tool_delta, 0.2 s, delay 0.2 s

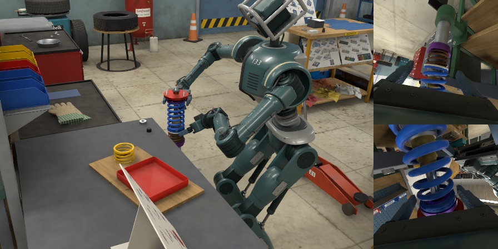R -39 700 1689, -13 0 -99, 99 1 -13, 100. L 25 819 1639, -61 59 53, -65 0 -76, 105. Base. Camera 1602, 1 43 90, 100 -2 0

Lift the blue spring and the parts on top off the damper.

R500500514500500500500 L500500500500500500500 B500500500
